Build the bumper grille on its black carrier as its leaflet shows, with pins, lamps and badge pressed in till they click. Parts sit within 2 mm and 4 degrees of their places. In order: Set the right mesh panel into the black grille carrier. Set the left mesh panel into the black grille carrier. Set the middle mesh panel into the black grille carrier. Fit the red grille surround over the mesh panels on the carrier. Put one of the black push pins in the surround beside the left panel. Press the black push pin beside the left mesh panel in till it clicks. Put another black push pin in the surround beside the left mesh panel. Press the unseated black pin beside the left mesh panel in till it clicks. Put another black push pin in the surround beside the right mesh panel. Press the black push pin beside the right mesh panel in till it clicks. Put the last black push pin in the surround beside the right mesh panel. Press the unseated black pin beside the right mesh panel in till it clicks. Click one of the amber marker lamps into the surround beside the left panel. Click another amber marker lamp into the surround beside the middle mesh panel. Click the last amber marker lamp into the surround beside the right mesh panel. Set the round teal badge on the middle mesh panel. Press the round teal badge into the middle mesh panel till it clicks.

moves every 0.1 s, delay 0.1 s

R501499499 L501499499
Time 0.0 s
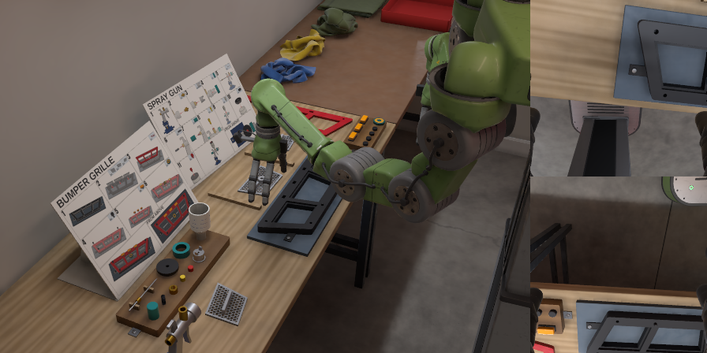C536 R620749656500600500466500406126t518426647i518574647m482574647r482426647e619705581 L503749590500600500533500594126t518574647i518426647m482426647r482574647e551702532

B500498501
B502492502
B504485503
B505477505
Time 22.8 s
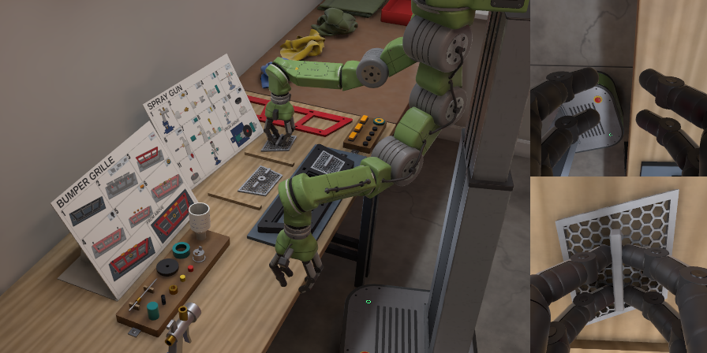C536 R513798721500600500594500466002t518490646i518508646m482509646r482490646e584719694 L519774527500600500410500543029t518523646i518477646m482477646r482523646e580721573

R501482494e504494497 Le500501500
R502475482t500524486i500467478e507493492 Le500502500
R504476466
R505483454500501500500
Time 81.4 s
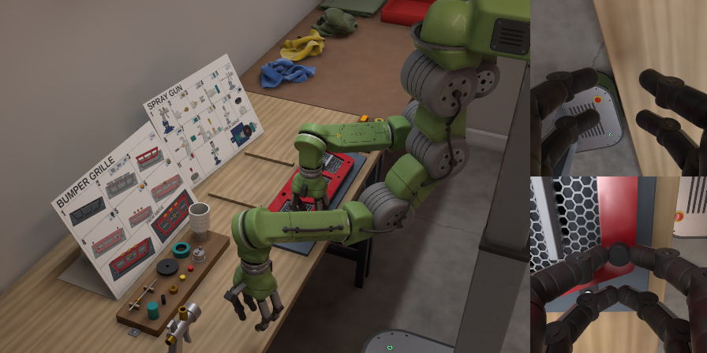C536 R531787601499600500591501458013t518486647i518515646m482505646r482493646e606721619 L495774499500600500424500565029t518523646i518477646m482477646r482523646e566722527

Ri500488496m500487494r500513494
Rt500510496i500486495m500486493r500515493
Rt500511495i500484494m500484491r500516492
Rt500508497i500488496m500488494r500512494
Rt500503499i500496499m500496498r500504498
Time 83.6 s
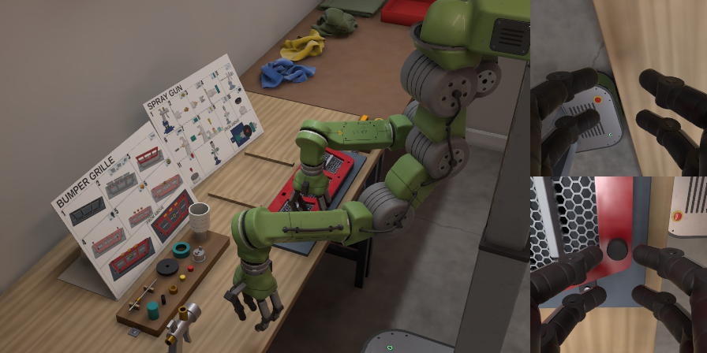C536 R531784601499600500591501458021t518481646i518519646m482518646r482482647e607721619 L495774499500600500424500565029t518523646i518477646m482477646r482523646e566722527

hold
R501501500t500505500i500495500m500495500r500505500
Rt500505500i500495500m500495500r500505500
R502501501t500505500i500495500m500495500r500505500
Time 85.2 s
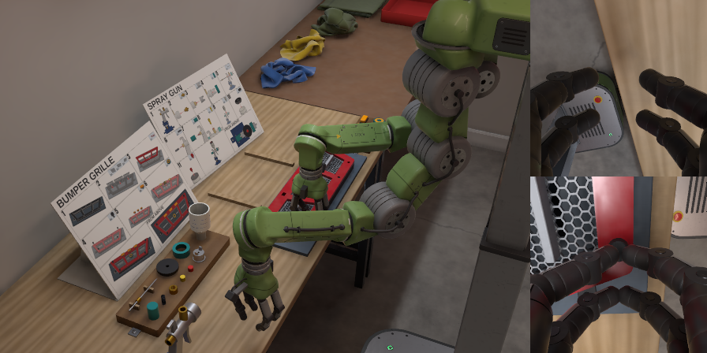C536 R531787601500600500590500457001t519493645i518511646m482506646r482494646e605721619 L496774499500600500424500565029t518523646i518477646m482477646r482523646e566722527

R502492504t500492501i500504500m500508500r500492500
R504486508t500487501i500510501m500513501r500487501
R512486521i500512501m500513501r500487501
R519491534
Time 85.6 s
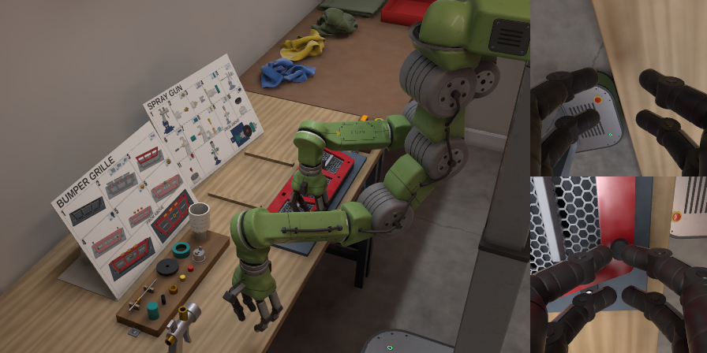C536 R531784602501600500590499457011t519486646i518513646m482512646r482488646e607721620 L495774499500600500424500565029t518523646i518477646m482477646r482523646e566722527

R523495543
R524498547
R524499547
R523499547
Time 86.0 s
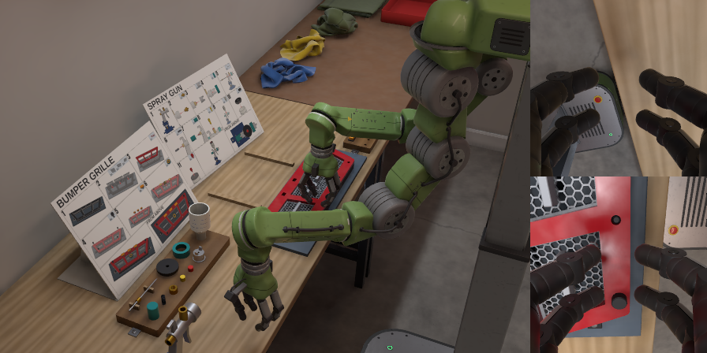C536 R540781620500600499590500457024t519480647i518520646m482521646r482480646e617721624 L495774499500600500424500565029t518523646i518477646m482477646r482523646e566722527

R523500548
R524500548
R525500548
R524500547
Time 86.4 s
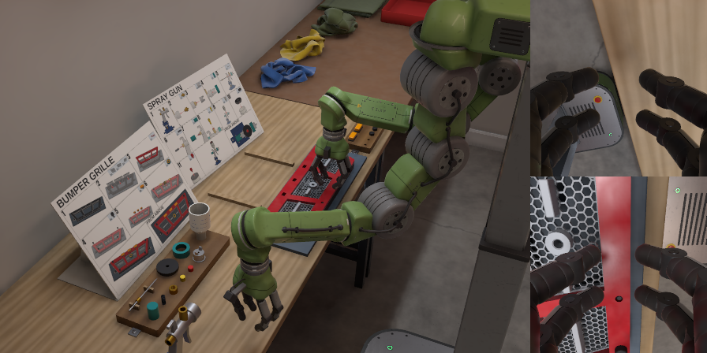C536 R550781640500600499590499457024t519480647i518520646m482521646r482479646e625721625 L495774499500600500424500565029t518523646i518477646m482477646r482523646e566722527

R523500548
R524500548
R524500548
R524500548
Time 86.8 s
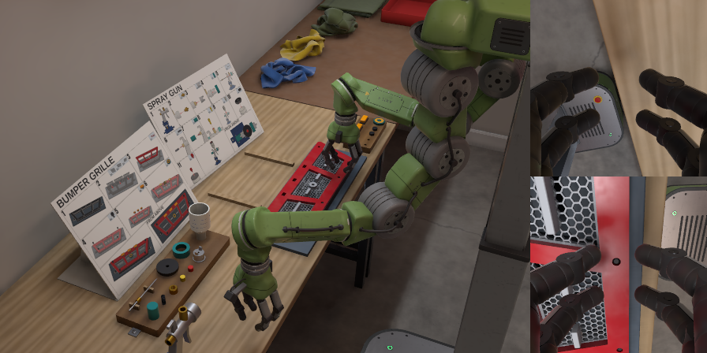C536 R560781661500600499590499457024t519480647i518520646m482521646r482479646e627720624 L495774499500600500424500565029t518523646i518477646m482477646r482523646e566722527

R524500548
R524500548
R524501548
R524501548
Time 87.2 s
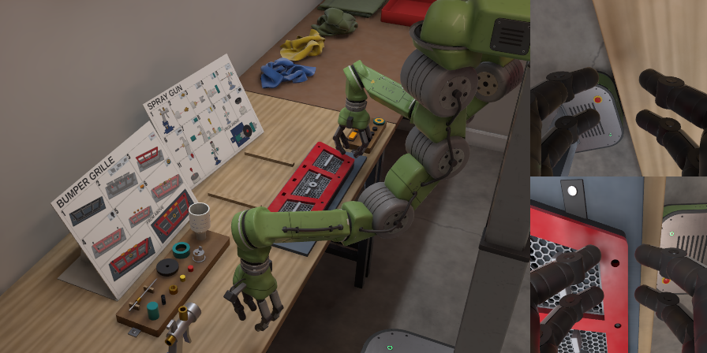C536 R570781681500600499590500457024t519480647i518520646m482521646r482479646e624719628 L495774499500600500424500565029t518523646i518477646m482477646r482523646e566722527

R524502549
R524502548
R524503548
R523505547
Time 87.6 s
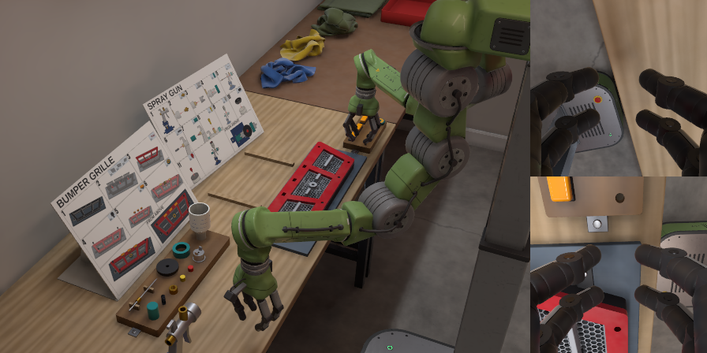C536 R580782702500600499590499457024t519480647i518520646m482521646r482479646e620719637 L495774499500600500424500565029t518523646i518477646m482477646r482523646e566722527

R521507542
R518509536
R512512523
R506513510
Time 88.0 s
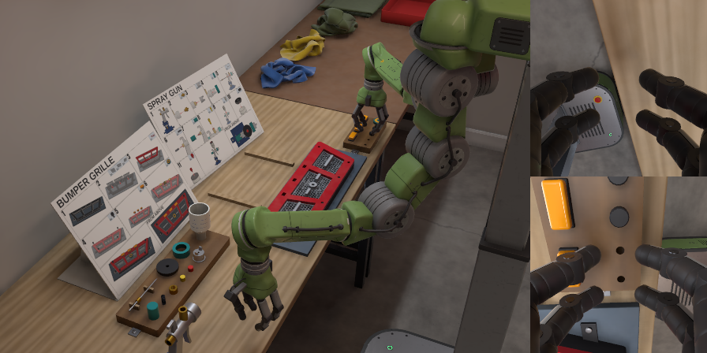C536 R589785720500600499590499457024t519480647i518520646m482521646r482479646e618717650 L495774499500600500424500565029t518523646i518477646m482477646r482523646e566722527

R502509503
hold
hold
hold
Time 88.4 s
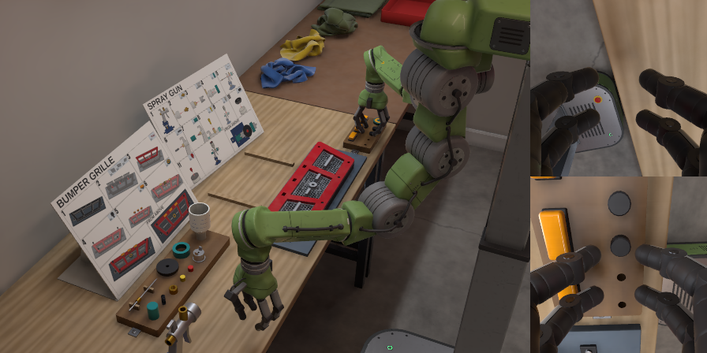C536 R590789723500600499590499457024t519480647i518520646m482521646r482479646e617717652 L495774499500600500424500565029t518523646i518477646m482477646r482523646e566722527

hold
hold
R501505499
R502511498
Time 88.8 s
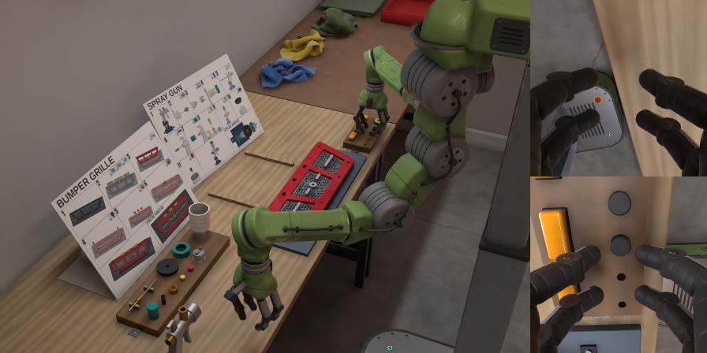C536 R590790723500600500590499457024t519480647i518520646m482521646r482479646e617717652 L495774499500600500424500565029t518523646i518477646m482477646r482523646e566722527

R502512498501499500500
R501509499
R501505499
hold
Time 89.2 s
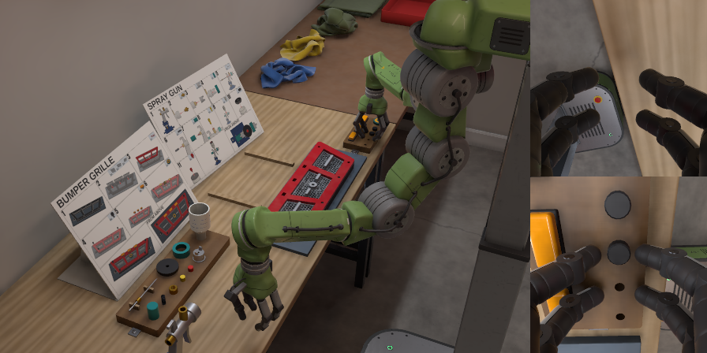C536 R590794723500600500591500458024t519480646i518520646m482521646r482480646e617719652 L495774499500600500424500565029t518523646i518477646m482477646r482523646e566722527

hold
Rt500505500i500496500m500496500r500504500
hold
Rt500505500i500496500
Rt500505500i500496500m500496500r500504500
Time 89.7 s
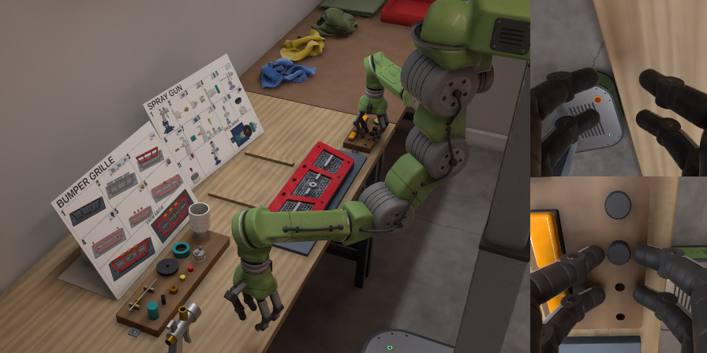C536 R590794723500600500591500458020t519482647i518519646m482519646r482481646e617719652 L495774499500600500424500565029t518523646i518477646m482477646r482523646e566722527

Rt500505500i500496500m500496500r500504500
Rt499500500i500501500m500496500r500504500
Rt500499500m500496501r500504501
Rm500496501r500504501
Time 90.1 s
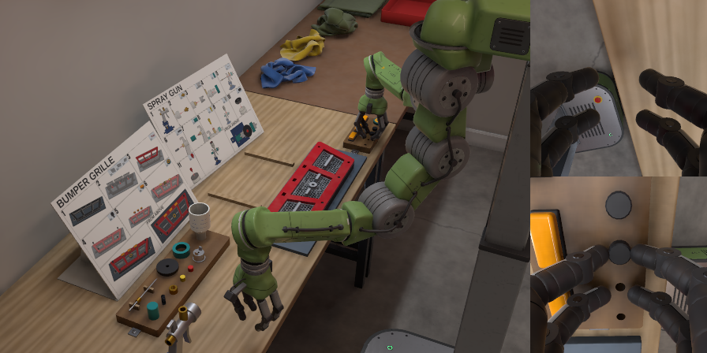C536 R590794723500600501591500458015t519486647i518517647m482514646r482486646e617719651 L495774499500600500424500565029t518523646i518477646m482477646r482523646e566722527

Rm500495500r500505500
Rm500494500r500506500
Rm500494500r500506500
Rm500495500r500505500
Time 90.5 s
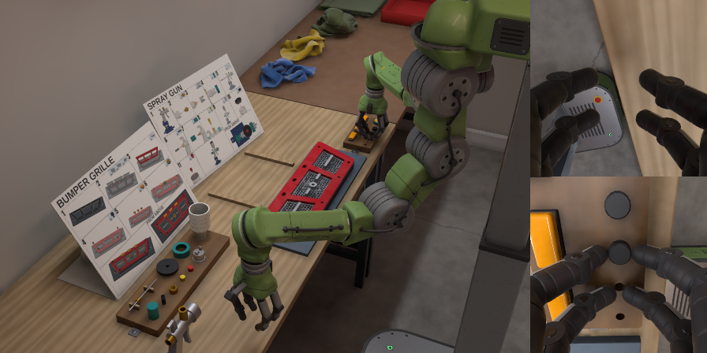C536 R590794723500600500591500458017t519485647i518518647m482509647r482491647e617719652 L495774499500600500424500565029t518523646i518477646m482477646r482523646e566722527

Rt500505499i500495499m500496498r500504498
Rt500508497i500491497m500493496r500507496
R501500500i500491497m500493496r500507496
R501496500t500506498
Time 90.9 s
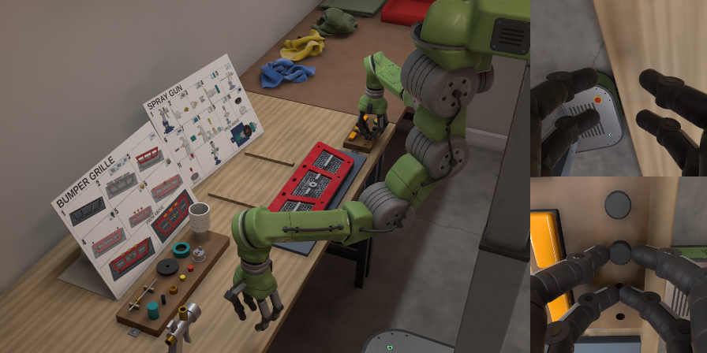C536 R590794723500600500591500458014t519487647i518517646m482506646r482494646e617719652 L495774499500600500424500565029t518523646i518477646m482477646r482523646e566722527

R501491500
R501487499
R501486499
R501485500
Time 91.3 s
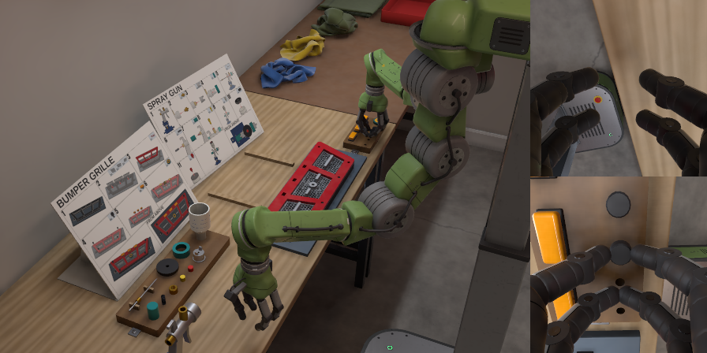C536 R590791723500600500591500458013t519487647i518517646m482506646r482494646e618718651 L495774499500600500424500565029t518523646i518477646m482477646r482523646e566722527

R500483498
R498480494
R493480484
R485482471
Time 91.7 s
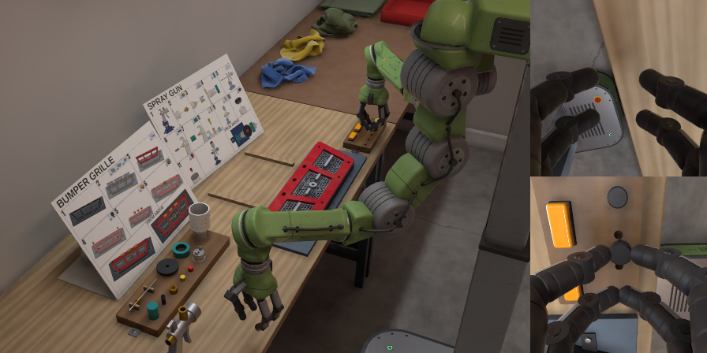C536 R590783722500600501591500458013t519487647i518517646m482506646r482494646e618717649 L495774499500600500424500565029t518523646i518477646m482477646r482523646e566722527

R480486460
R479491455
R478495454
R477497455
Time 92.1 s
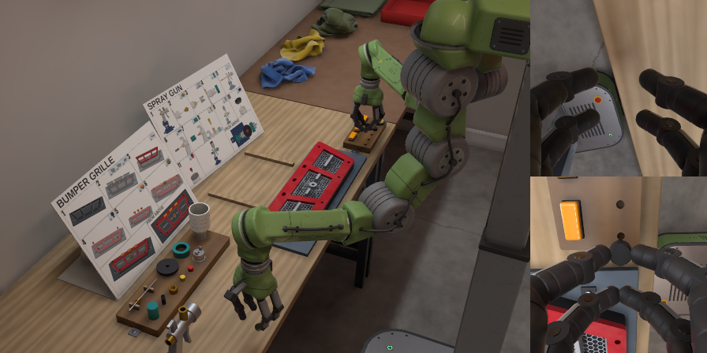C536 R582777706501600501591500458013t519487647i518517646m482506646r482494646e620717638 L495774499500600500424500565029t518523646i518477646m482477646r482523646e566722527

R477498455
R478499454
R479500457
R481500461
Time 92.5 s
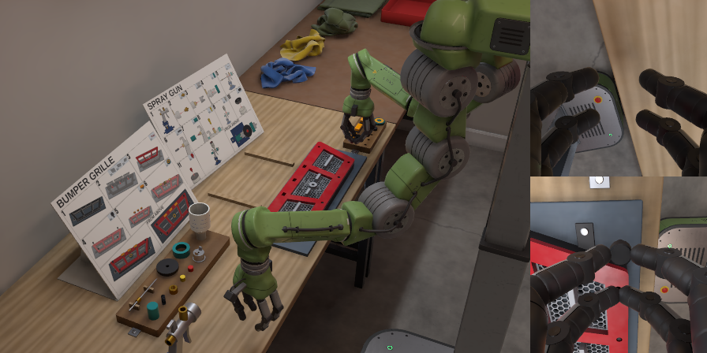C536 R572776687501600501591500458013t519487647i518517646m482506646r482494646e623718629 L495774499500600500424500565029t518523646i518477646m482477646r482523646e566722527

R486503470
R492507482
R497508492
R499504498499500501500
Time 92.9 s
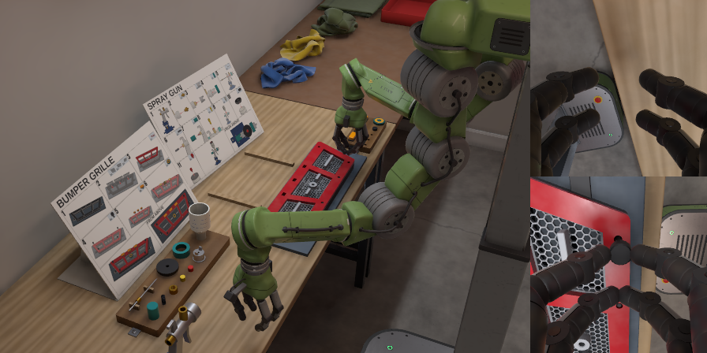C536 R566777674501600501591500458013t519487647i518517646m482506646r482494646e626719626 L495774499500600500424500565029t518523646i518477646m482477646r482523646e566722527

hold
hold
hold
R501503500
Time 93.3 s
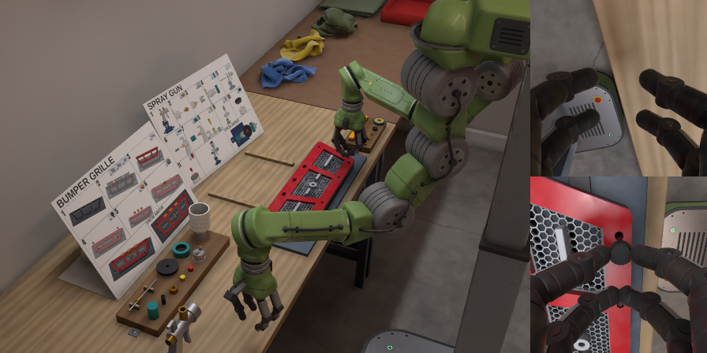C536 R565778673500600500591500458013t519487647i518517646m482506646r482494646e626720626 L495774499500600500424500565029t518523646i518477646m482477646r482523646e566722527

R500508500
R500510501
R501508501
R501505500
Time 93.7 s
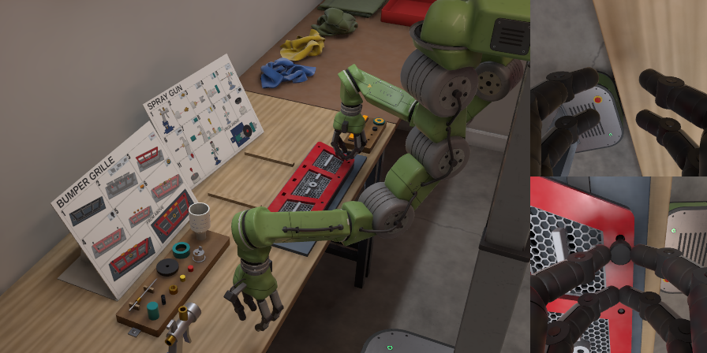C536 R565782673500600500591500458013t519487647i518517646m482506646r482494646e625720626 L495774499500600500424500565029t518523646i518477646m482477646r482523646e566722527

hold
hold
hold
R502501500t500508496i500487495m500489495r500511495
R502503500t500511496i500483494m500485493r500515493
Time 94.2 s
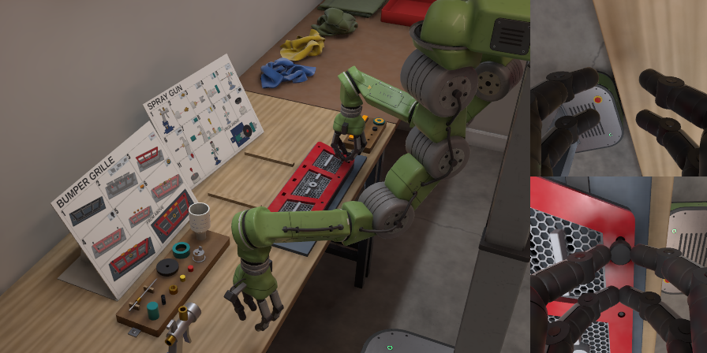C536 R565783673500600500591500458013t519487647i518517646m482506646r482494646e626721626 L495774499500600500424500565029t518523646i518477646m482477646r482523646e566722527

R501505500t500511495i500482493
R501506500500501501500
R501507500t500511495
R501507500t500509496i500486495m500487494r500513494
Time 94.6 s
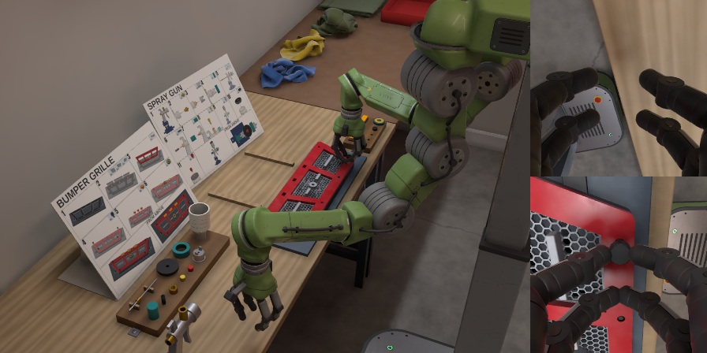C536 R565785673500600500590500457012t519488646i518516646m482506646r482495646e626721626 L495774499500600500424500565029t518523646i518477646m482477646r482523646e566722527

R501507500t500508497i500488496m500489495r500511495
R501507500t500510496i500486495m500487494r500513494
R501505500t500511496i500484494m500486493r500514493
Rt500511495i500483493m500485492r500515492
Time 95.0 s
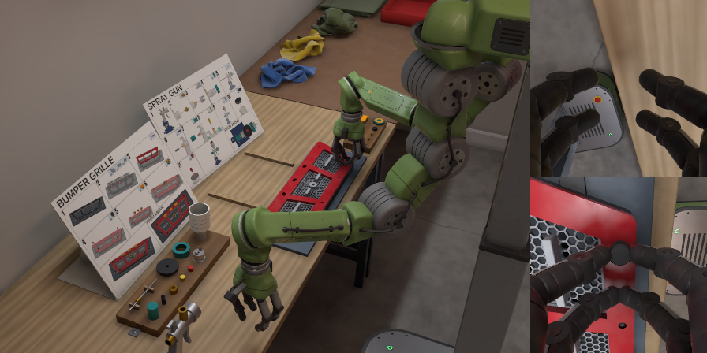C536 R565787673499600500590501457012t519487646i518516646m482506646r482495646e626722626 L495774499500600500424500565029t518523646i518477646m482477646r482523646e566722527

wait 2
Rt500506498i500491497m500492497r500508497
Rt500500501i500500501m500500501r500500501
Rt500499500i500501500m500501500r500499500
Rt500499500i500501500m500501500r500499500
Rt500498499i500502499m500502499r500498499
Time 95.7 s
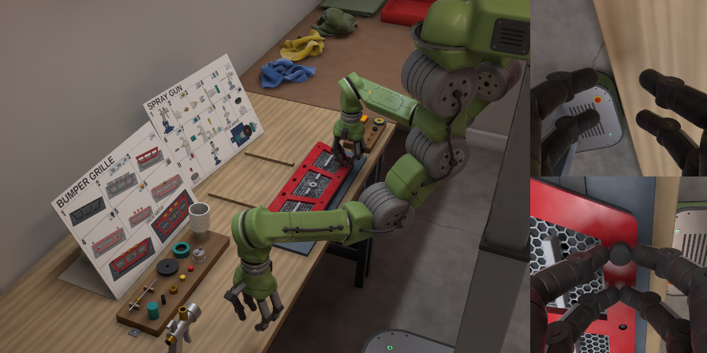C536 R565787673499600500590501457015t519486647i518517647m482507647r482493647e626722626 L495774499500600500424500565029t518523646i518477646m482477646r482523646e566722527

Rt500497499i500503499m500502499r500498499
Rt500495500i500505500m500509500r500490500
Rt500497501i500503501m500509501
Ri500501501m500508501r500492501
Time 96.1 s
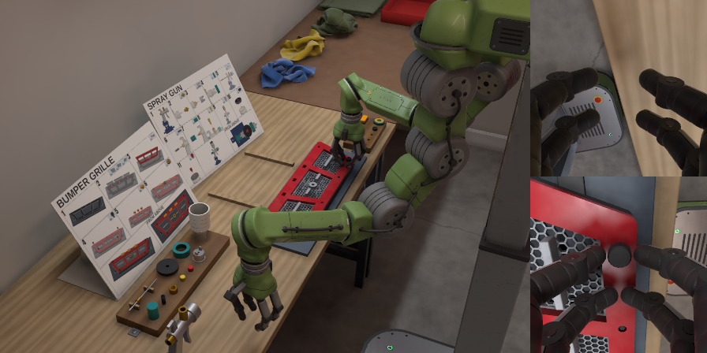C536 R565788673499600500590501457022t519482646i518520646m482510646r482490646e626722626 L495774499500600500424500565029t518523646i518477646m482477646r482523646e566722527

Ri500498500
R501496500t500501500i500497500
R502490500i500497500
R502489500
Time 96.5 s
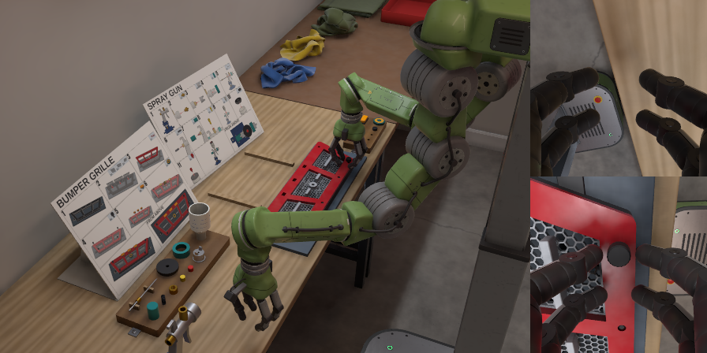C536 R565787673499600500590501457023t519481647i518520646m482518647r482482647e626722626 L495774499500600500424500565029t518523646i518477646m482477646r482523646e566722527

R502492500
R501496500
hold
hold
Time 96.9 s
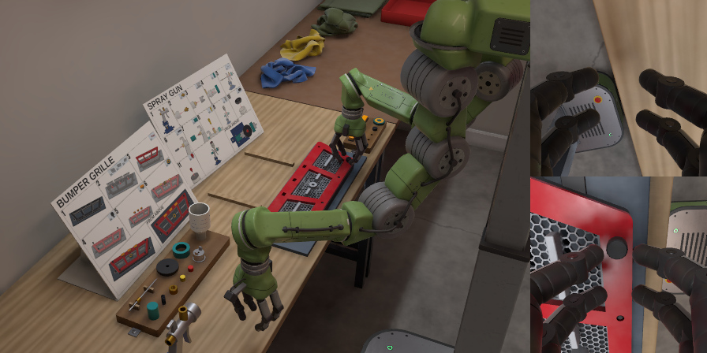C536 R565784673499600500590501457021t519482647i518518647m482518647r482482647e626721625 L495774499500600500424500565029t518523646i518477646m482477646r482523646e566722527

hold
R502500500500499499500t500506500i500495500m500495500r500505500
R502501500
R501501501t500506500i500495500m500495500r500505500
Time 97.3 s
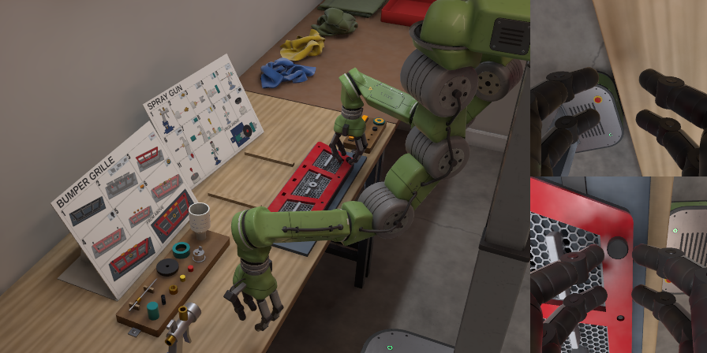C536 R565784673500600500590500457018t519483647i518518647m482517647r482483647e626721626 L495774499500600500424500565029t518523646i518477646m482477646r482523646e566722527

R500501501t500506500i500495500m500494500r500505500
R501501500t500506500i500495500m500495500r500505500
R501502500t500506500i500495500m500494500r500505500
R501504500i500495500m500494500r500506500
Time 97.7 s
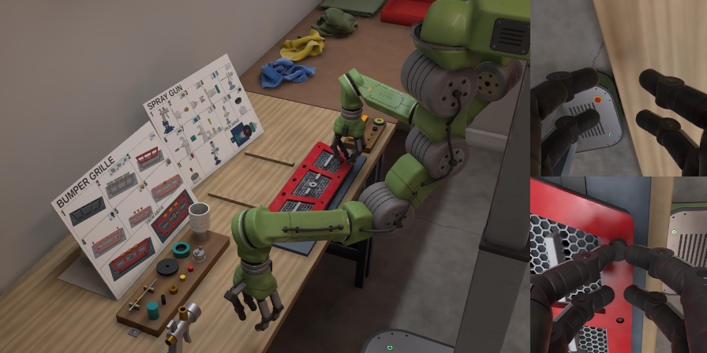C536 R565785673500600500591500458003t519492647i518511647m482511647r482489647e626721626 L495774499500600500424500565029t518523646i518477646m482477646r482523646e566722527

R501506500t500501500i500498500m500495500r500505500
R502509499499500500500t500507497i500490496m500492496r500508496
R502512499t500507496
R502514500
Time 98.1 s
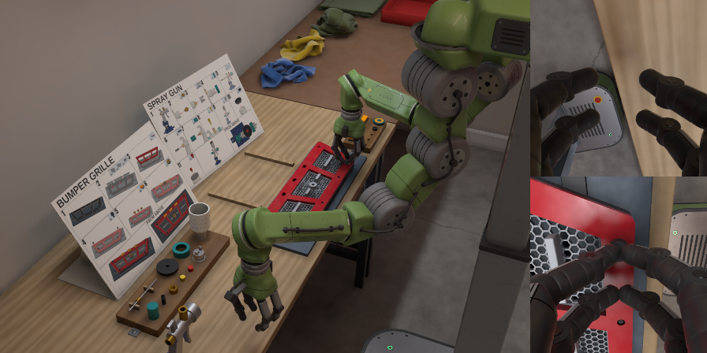C536 R565785673500600501591500458000t519494647i518510647m482506647r482494647e625721626 L495774499500600500424500565029t518523646i518477646m482477646r482523646e566722527

R502513500
R502512499
hold
hold
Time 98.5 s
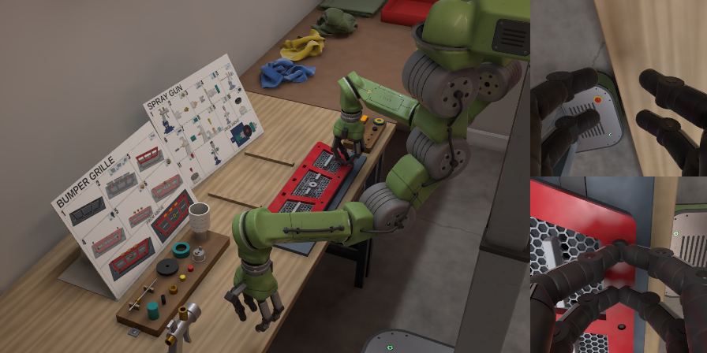C536 R565787673500600501590500457001t519494646i518511646m482506646r482494646e625722626 L496774499500600500424500565029t518523646i518477646m482477646r482523646e566722527

R502506499t500506498i500490497m500494497r500506497
R502500500t500501499i500494498m500499498r500501498
R503492502t500492500i500503500m500508500r500492500
R505485506t500487500i500510500m500514501r500487501
